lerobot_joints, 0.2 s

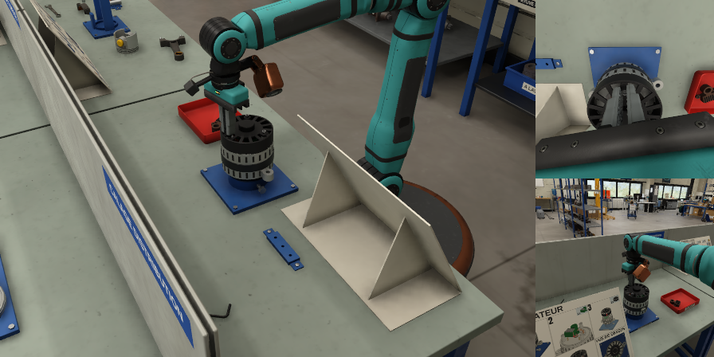R joints -11 -11 108 0 83 165, 537 91 186, 0 0 -100, 44 -90 0, 8. Base. Camera 765 1186 894, -23 -76 -61, -96 29 -1
{"j1.pos": -10.8, "j2.pos": -10.7, "j3.pos": 107.7, "j4.pos": 0.1, "j5.pos": 83.2, "j6.pos": 165.0, "grip.pos": 8, "forward.pos": 0.0, "left.pos": 0.0, "turn_left.pos": 0.0}

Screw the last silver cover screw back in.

{"j1.pos": -10.9, "j2.pos": -10.7, "j3.pos": 107.6, "j4.pos": 0.0, "j5.pos": 83.2, "j6.pos": 142.1, "grip.pos": 21, "forward.pos": 0.0, "left.pos": 0.0, "turn_left.pos": 0.0}
